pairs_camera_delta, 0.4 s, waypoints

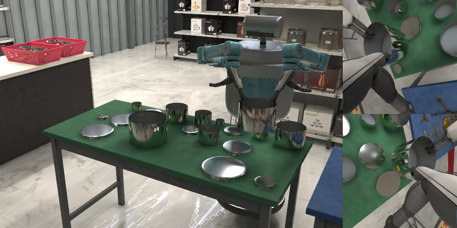R 234 -69 1621, -61 79 8, 77 62 -16, 96, tips 15 -37 106, 21 130 106, 4 131 107. L 523 -48 1563, 48 87 -13, 85 -49 -16, 96, tips 15 37 106, 21 -130 106, 4 -131 108. Base. Camera 803, -1 -93 -36

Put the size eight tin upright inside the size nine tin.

R: position x=-11 y=+0 z=+2 rotation rx=+0.1 ry=+0.6 rz=+0.9 thumb thumb_x=+0 thumb_y=+0 thumb_z=+0 index index_x=+0 index_y=-9 index_z=+6 middle middle_x=+0 middle_y=-11 middle_z=+6 | L: position x=+3 y=+0 z=-1 rotation rx=-0.3 ry=-0.4 rz=-1.3 thumb thumb_x=+0 thumb_y=+0 thumb_z=+0 index index_x=+0 index_y=+9 index_z=+6 middle middle_x=+0 middle_y=+9 middle_z=+5 | base forward=-3 left=-82 turn_left=-5.4
